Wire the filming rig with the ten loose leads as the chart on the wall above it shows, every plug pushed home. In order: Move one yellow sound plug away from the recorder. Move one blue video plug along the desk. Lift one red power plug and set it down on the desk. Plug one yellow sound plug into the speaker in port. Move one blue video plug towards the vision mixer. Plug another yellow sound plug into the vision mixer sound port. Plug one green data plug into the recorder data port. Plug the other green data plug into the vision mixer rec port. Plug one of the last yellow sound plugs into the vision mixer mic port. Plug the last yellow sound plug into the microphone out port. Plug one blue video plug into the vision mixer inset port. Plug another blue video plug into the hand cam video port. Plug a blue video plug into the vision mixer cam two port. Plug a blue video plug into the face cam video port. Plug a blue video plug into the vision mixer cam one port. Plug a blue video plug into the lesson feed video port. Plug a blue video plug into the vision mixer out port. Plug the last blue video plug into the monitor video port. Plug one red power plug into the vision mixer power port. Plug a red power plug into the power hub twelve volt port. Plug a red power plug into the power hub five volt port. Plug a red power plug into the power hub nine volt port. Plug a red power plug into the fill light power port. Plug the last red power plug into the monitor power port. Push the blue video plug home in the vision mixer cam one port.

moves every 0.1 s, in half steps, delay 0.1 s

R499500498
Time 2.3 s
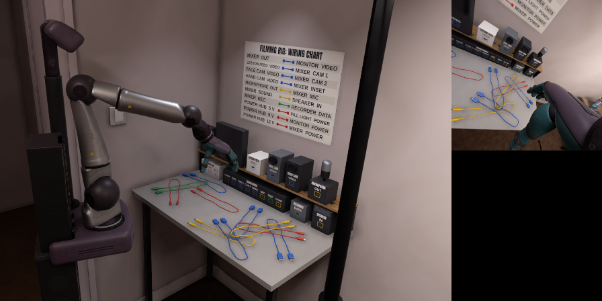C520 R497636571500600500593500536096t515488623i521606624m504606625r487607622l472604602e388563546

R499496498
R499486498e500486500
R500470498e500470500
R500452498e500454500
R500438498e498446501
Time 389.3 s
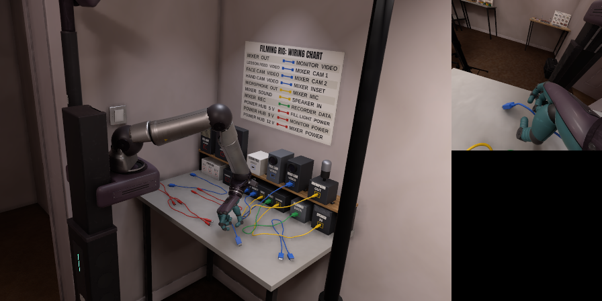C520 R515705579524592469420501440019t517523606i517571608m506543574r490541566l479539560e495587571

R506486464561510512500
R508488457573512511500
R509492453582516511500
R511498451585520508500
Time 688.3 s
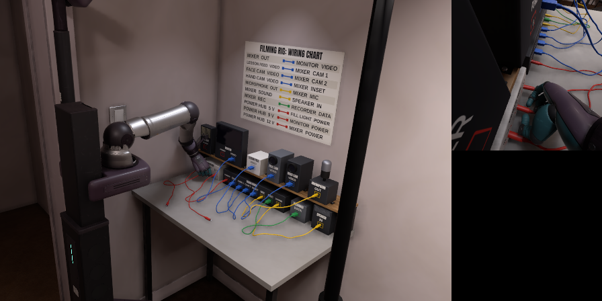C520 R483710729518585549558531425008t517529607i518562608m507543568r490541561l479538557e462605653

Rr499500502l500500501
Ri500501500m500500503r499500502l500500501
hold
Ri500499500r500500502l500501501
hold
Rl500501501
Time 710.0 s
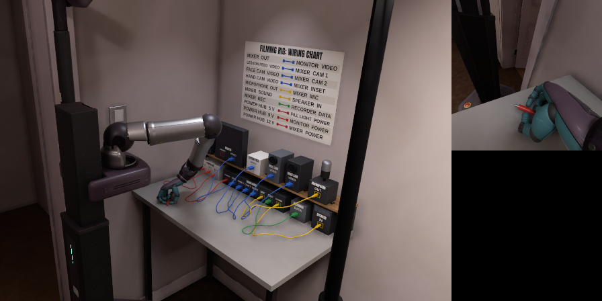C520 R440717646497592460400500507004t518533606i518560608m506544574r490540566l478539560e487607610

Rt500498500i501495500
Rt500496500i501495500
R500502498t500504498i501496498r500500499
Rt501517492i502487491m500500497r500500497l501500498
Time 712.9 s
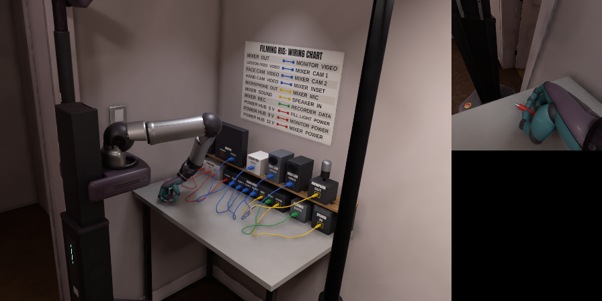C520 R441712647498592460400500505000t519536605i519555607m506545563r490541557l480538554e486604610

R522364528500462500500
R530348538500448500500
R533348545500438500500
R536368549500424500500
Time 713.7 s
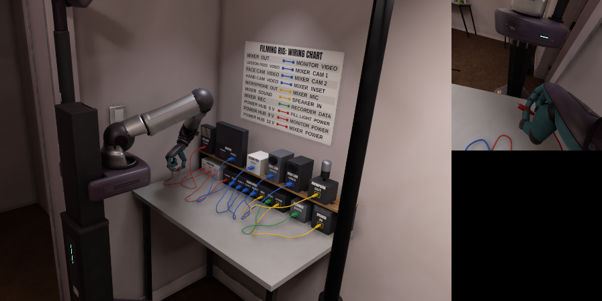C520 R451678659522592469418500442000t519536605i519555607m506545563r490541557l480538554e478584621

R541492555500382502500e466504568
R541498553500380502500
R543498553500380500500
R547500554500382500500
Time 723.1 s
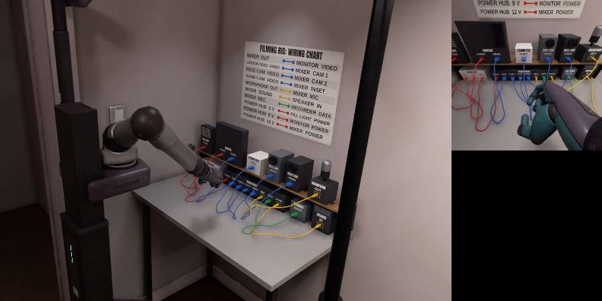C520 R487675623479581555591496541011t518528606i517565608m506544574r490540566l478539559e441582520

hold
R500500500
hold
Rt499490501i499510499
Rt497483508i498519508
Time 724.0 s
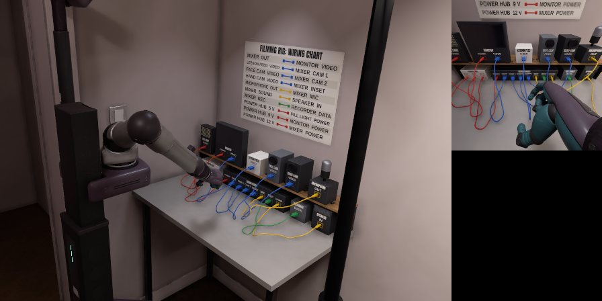C520 R488676622478581555591496542037t515512614i515584616m506544574r490540566l478539559e440584519

hold
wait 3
R497500503
R497500505
hold
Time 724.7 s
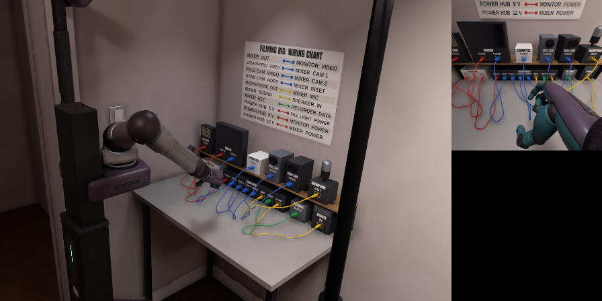C520 R488676622478581555591496542039t515509615i515584616m506544574r490540566l478539559e440583519

hold
hold
R502500511500508502500t500501498i500498497
R507498524497518505500t502512491i501488491
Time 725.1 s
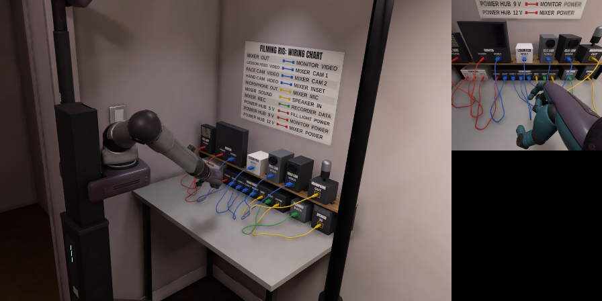C520 R487676622478581555591496542039t515509615i515584616m506544574r490540566l478539559e441583519

R511496550493538511500e571422593
R518496570491554514500t501510494i501490495e595396646
R523496587488570518500t500505498i501490499e607388692
R527494595487578520500t501509499i501495500e598394720
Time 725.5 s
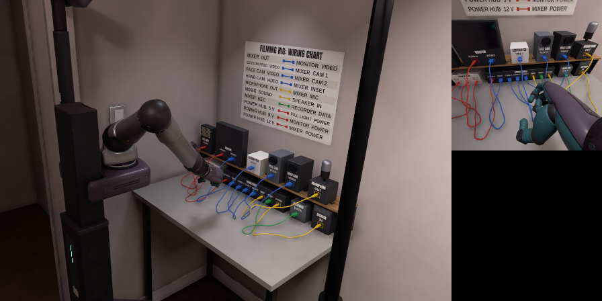C520 R489675628483581556596501528022t517521607i517572608m506544574r490540566l478539559e449574530

R528492599491582521500i501495500e578412730
R528492599493586523500t501502500i501496500e555432722
R528492601496586524500t500499500e537458702
R527496603501584523500t500499500i500498500e531484676
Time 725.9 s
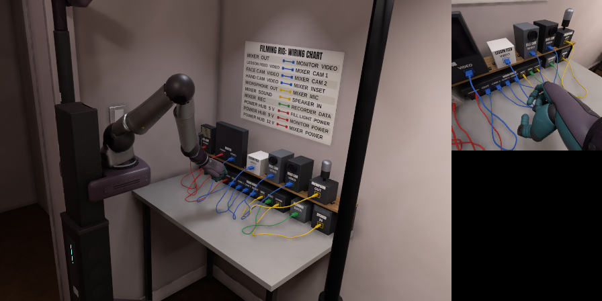C520 R495675643497582557598513486010t517529606i518565608m506544574r490540566l478539559e463560563

R530512601501574521500t500503500e538518644
R537536597502560517500t500501499i500498499
R547568589501542513500t501505498i501494497m500500497r500500498l500500499
R557596581501526506500t500501499i500498499m500500499r499500500l501500500
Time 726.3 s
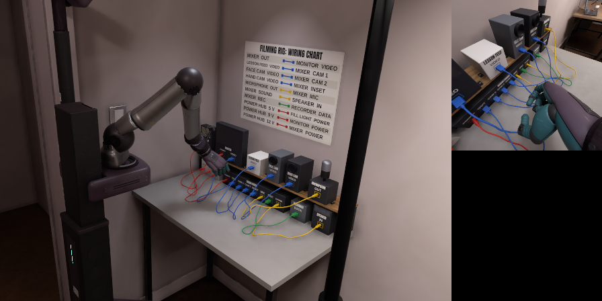C520 R501676659511582555582524448009t517529606i518563608m506544574r490540566l478539559e469561587

R561612574t500505499i500496499m500500498r500500498l501500499
R563616566497506497500t500500501i499504502m500500502r500500501l500500501
R555604556495504495500t500499501l500500501
R547588544496504493500e529594560
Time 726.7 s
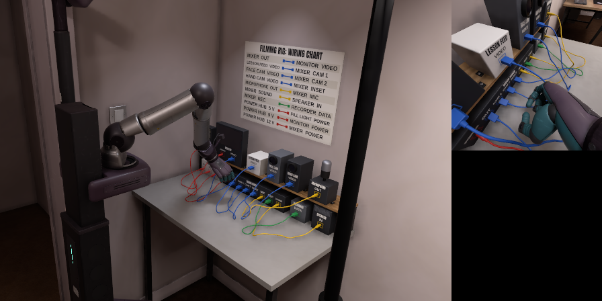C520 R510692671515583554575526439004t518533605i518559606m507543573r490540565l479539558e479577601

R536564531496504493500e520576546
R525544518e511552531
R514524511497502497500e506530520
hold
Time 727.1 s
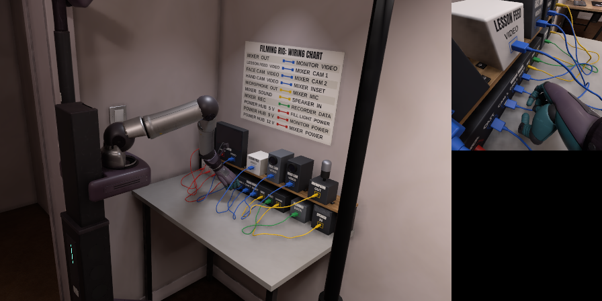C520 R517704677518584551574522437007t518531606i518563608m507543574r490540566l479539559e483589609

hold
hold
hold
hold
hold
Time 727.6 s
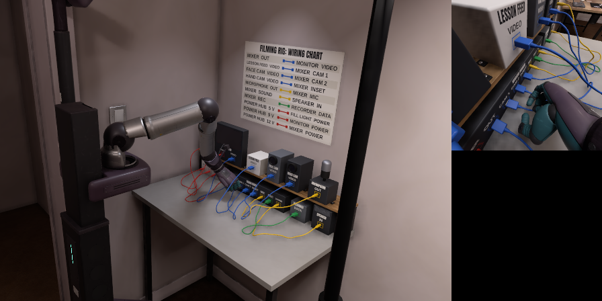C520 R518705678519584550574521436007t518531606i518563608m507543574r490540566l479539559e483591610

R499498496
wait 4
R502502500499502498500t500502499i500498499m500500499
R503508503497504495500t500504498i501496498m500500498r500500498l500500498
R508516508494506492500t500502500i500498500m499500500r500501500l501500500
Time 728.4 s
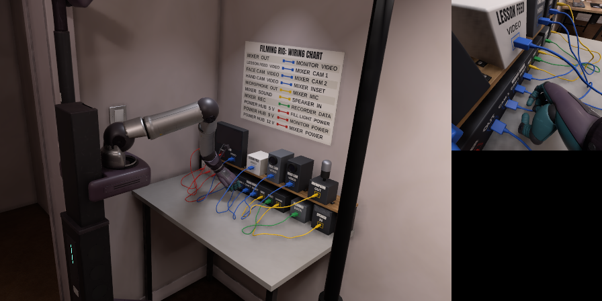C520 R518705678520584550574521436006t518532606i518562607m507544574r490540566l479539559e483592611

R512522511492508490500t500499501i500501501m500500501r500500501l500500501
R515524514492508490500r500500501l500500501
R513524515492506492500
R511516513
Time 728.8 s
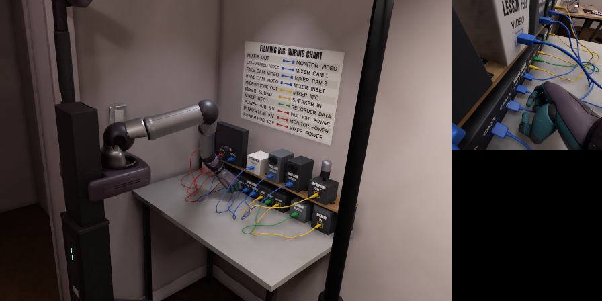C520 R520708679525585546573515433006t518532606i518562608m506543574r490540566l479539560e483595615

R508512510
hold
hold
hold
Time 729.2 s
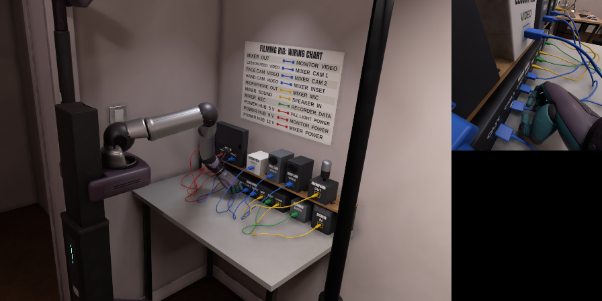C520 R522711681527586544572512432006t518532606i518562608m507543574r490540566l479539559e483598619

hold
Rt500505500i500495500
hold
Ri501495500
Rt500498500i500499500
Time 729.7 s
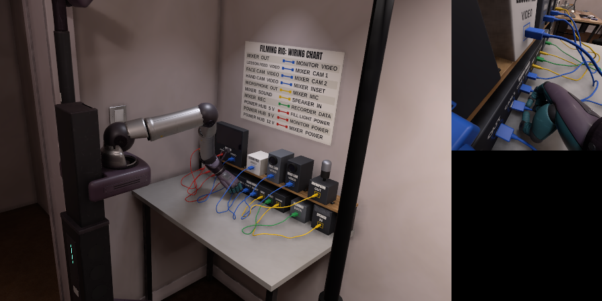C520 R522711681527586544572512432001t517535606i518559608m507543574r490540566l479539559e483598619

Rt501509495i502489494m500500498r500500499l500500499
Rt503520487i505480486m500500497r500500497l501500497
Rt504528480i506475479m500500497
R500498498t504528479i506475479m500500497r500500497
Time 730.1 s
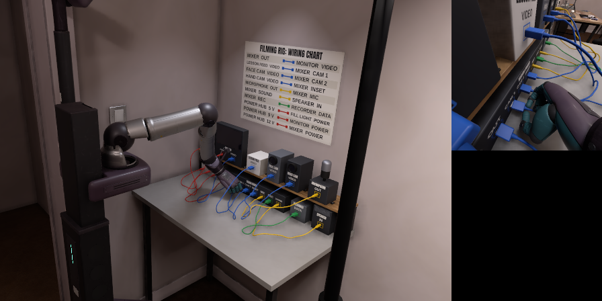C520 R522711681527586544572512432000t518535606i518557608m507544572r490540564l479539558e483598619

Rm500500497r500500497l501500498
Rt504528478i506474479m500500497l500500498
Rt504528478m500500497r500500497l500500498
Rt505529477i507473478m500500497r500500497l500500498
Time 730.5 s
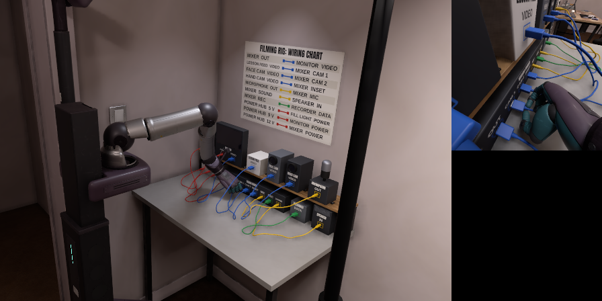C520 R521711681527586544572512432000t518536607i518557608m507544569r491540561l479539555e483598619

hold
Rm500500497r500501497l500501498
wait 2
Ri507472477m500501499l502498502
hold
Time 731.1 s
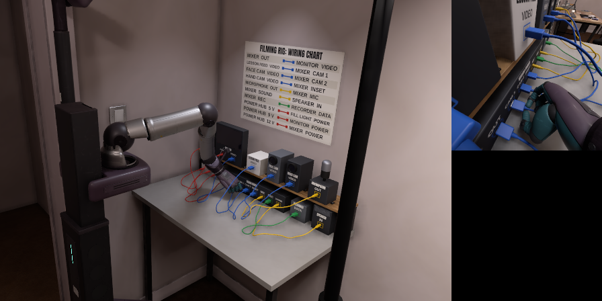C520 R521711681527586544572512432000t518536607i518557608m507544564r491541557l480539553e483598619

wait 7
R502498499
R502498500
R501498504
R502498509
R506496512
R509494514
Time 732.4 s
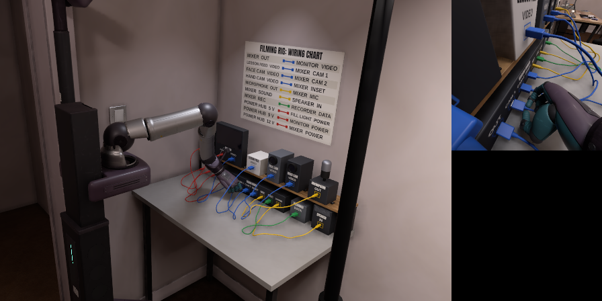C520 R521711682527586544572512432000t518536607i518558608m507545564r491541557l480538554e483598619

R513494513
R513494513
R514494511
Rl499500500
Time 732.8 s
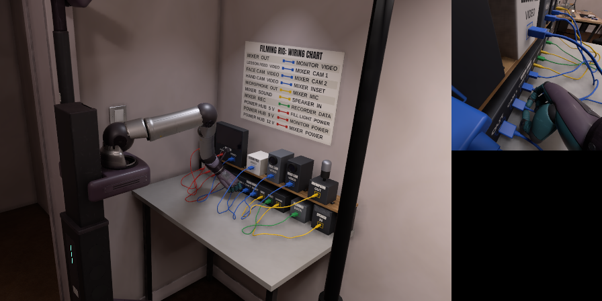C520 R521711683527586544572512431000t518537607i518557608m507545564r491541557l480538554e482599620

hold
hold
R505496503
R499498498
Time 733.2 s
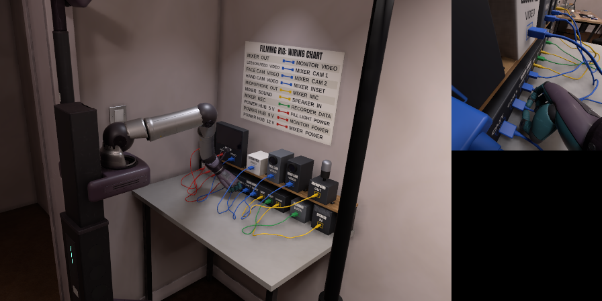C520 R521711683527586544572512431000t518537607i518557608m507545564r491541557l479538554e482599620

R495498495500500500500
R494500492
R494500492
hold
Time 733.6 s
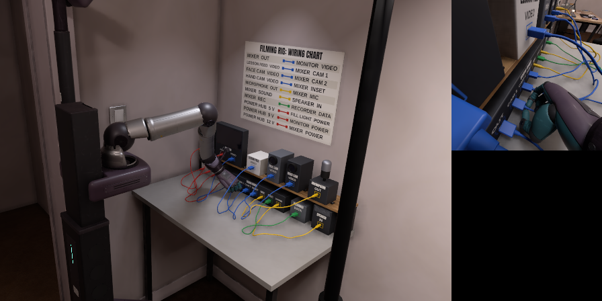C520 R521711683527586544572513432000t519537607i518557608m507545564r491541557l479538554e482598620

hold
hold
Rt497495499i501496496m500497509r499499509l500500504
Rt497492500i499508500l500501503
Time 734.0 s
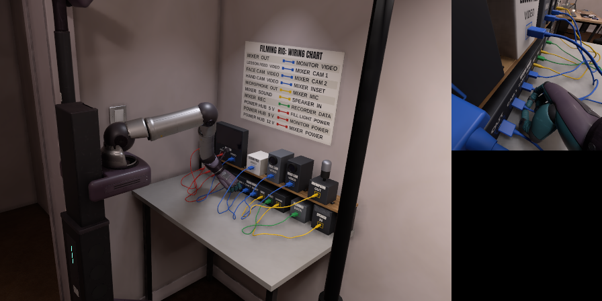C520 R521711683526586544572513432000t520537608i519556608m507544564r491541557l479538554e483598620

Rt496492500i499510500m500499506l500501503
Rt499496500m500500502r500500502l501500502
Rt500501499i500502500m499502503r500501501l501500502
Ri500498500
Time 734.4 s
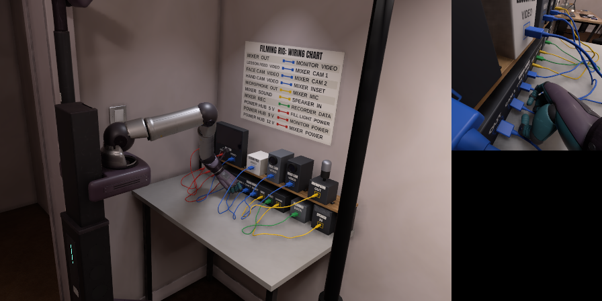C520 R520711682527586544572513431009t517530607i518565608m507542572r490540566l479538558e482598619

hold
hold
Ri500499500l500500501
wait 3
R497494495502500500500
R494486492503498503500
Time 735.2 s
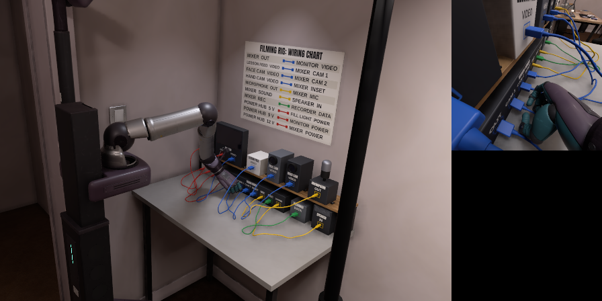C520 R520711682527586544572512431006t517532606i518563608m506543574r490540566l479539560e482598620

R484468480507496506500
R475444467510492509500
R461414448514488511500
R450390435516488512500e484388394
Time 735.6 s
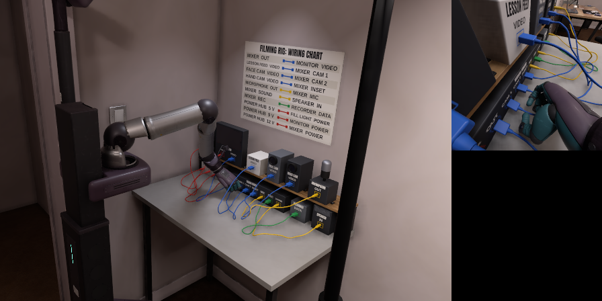C520 R518706679523585547573517434006t517532606i518563608m506543574r490540566l479539560e483594616

R437370428514490511500e464370389
R431362428508492508500e446366399
R426362439505494505500e430368420
R422374457e423380441
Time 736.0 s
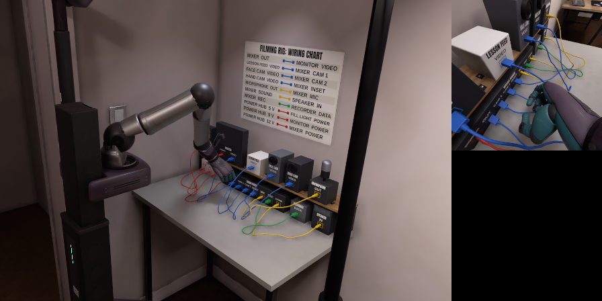C520 R509686669516582554575525439006t517532606i518563608m506543574r490540566l479539560e479575600

R416402499500494502500e436412483
R408432542498492501500e457448525
R403462588496490501500e480484567
R398482620494488499500e494510597
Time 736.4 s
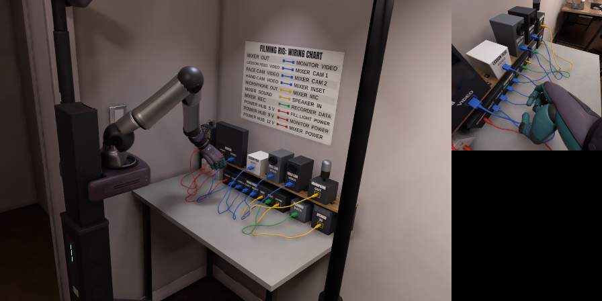C520 R496671669514583555577526441006t517532606i518563608m506543574r490540566l479539560e468559594

R396494636494488499500e499528617
R395498642494488499500e495538626
R397500642494488499500e488542629
R402508637494490499500e484550628
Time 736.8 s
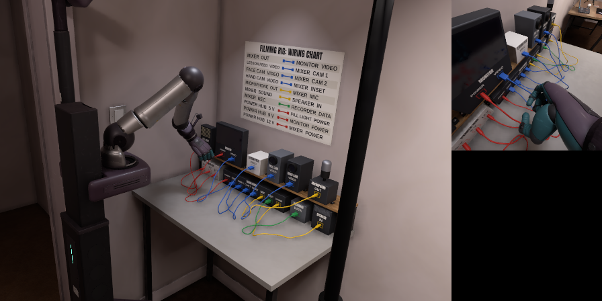C520 R480670690511584553580524445006t517532606i518563608m506543574r490540566l479539560e468562610

R428528625
R462552608
R509586584499502498500
R545612562500508498500
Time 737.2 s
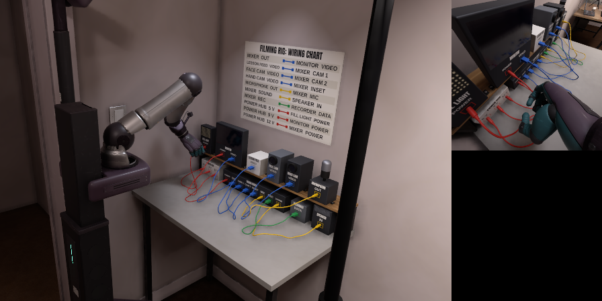C520 R470675709510586551582522448006t517532606i518563608m506543574r490540566l479539560e466571629

R568624543500512498500
R578622528502514500500
R574606515502516500500
R567588503504516501500
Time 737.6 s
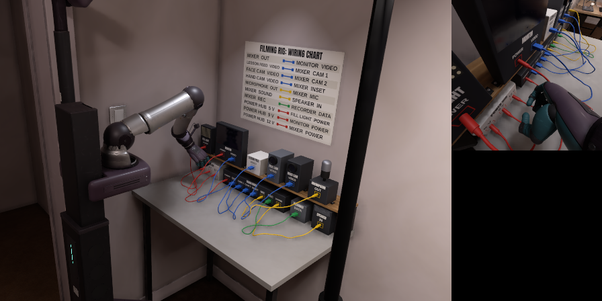C520 R479693717513586550579522443006t517532606i518563608m506543574r490540566l479539560e467586640

R552564496502514500500
R537544492502510500500
R522524493
hold
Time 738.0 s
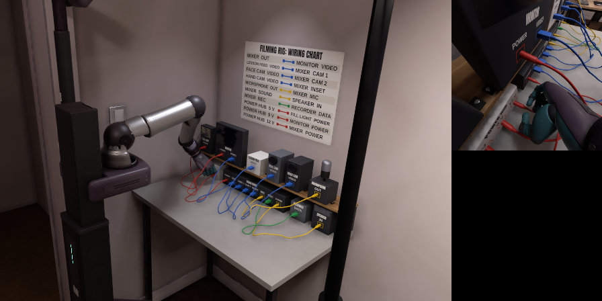C520 R487704717516585550575523437006t517532606i518563608m506543574r490540566l479539560e469596643

hold
hold
hold
R494492499t500493500i499506500
R485484501500498500500t498483504i497517503
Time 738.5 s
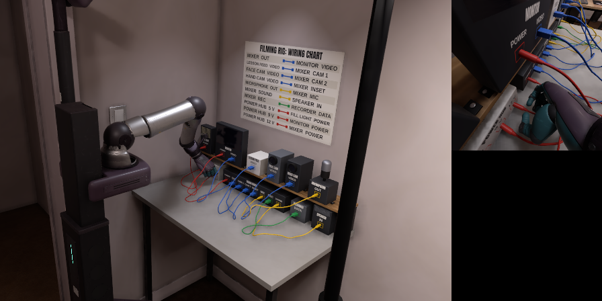C520 R488705717516585550574523437006t517532606i518563608m506543574r490540566l479539560e470597643

R471466501500492500500t496480509i497520508
R459448501498488500500t497484508i498515508e496466493
R442424495498486500500
R431402486498484500500
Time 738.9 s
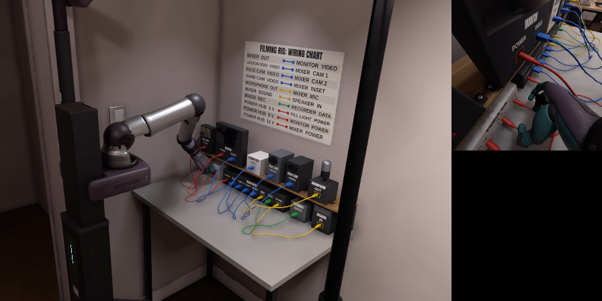C520 R484700717514585550577522440037t514511615i515584616m506544575r490540566l479539560e469594642

R422380472500484498500t500499501
R420368457500482498500t501500500
R432378431499476496500t501500500
R453398405499468494500
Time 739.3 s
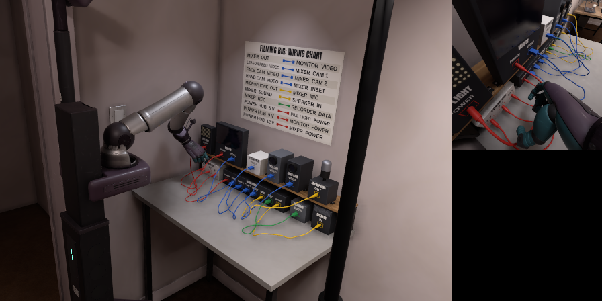C520 R472682714511585551582521447040t514509615i515584617m506544575r490540566l479539560e467580637

R481432372498458489500e495402382
R505462347499448485500e500414360
R525486325500442484500e502428342
R531498316502438482500e501442328
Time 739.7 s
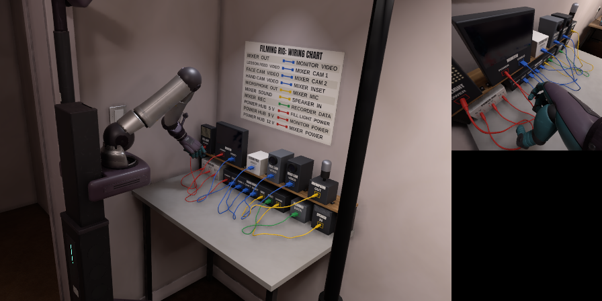C520 R469671695505585552593516467040t515509615i515584617m506544575r490540566l479539560e465564621

R531504314504440484500e502460316
R528508318506440485500e500482299
R525506331507444487500e493502285
R522506343509446488500e479520273
